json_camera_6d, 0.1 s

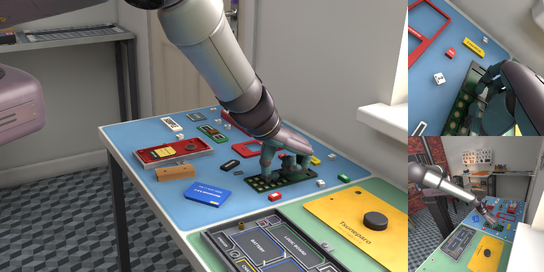R 154 86 899, 0 91 42, 91 -17 38, 7, tips 18 31 106, 18 63 108, 6 44 66, -10 40 59, -21 40 53. Base. Camera 450, 0 -91 -41
{"arm": {"position": [0.154, 0.086, 0.899], "rotation": [-0.415, -0.378, 0.828, 0.910, -0.174, 0.377], "gripper": 0.007, "thumb": [0.018, 0.031, 0.106], "index": [0.018, 0.063, 0.108], "middle": [0.006, 0.044, 0.066], "ring": [-0.010, 0.040, 0.059], "little": [-0.021, 0.040, 0.053]}, "base": [0.000, 0.000, 0.000]}

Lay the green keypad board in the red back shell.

{"arm": {"position": [0.154, 0.084, 0.898], "rotation": [-0.416, -0.378, 0.827, 0.909, -0.175, 0.377], "gripper": 0.000, "thumb": [0.019, 0.039, 0.103], "index": [0.020, 0.054, 0.104], "middle": [0.006, 0.044, 0.064], "ring": [-0.010, 0.040, 0.058], "little": [-0.021, 0.040, 0.053]}, "base": [0.000, 0.000, 0.000]}
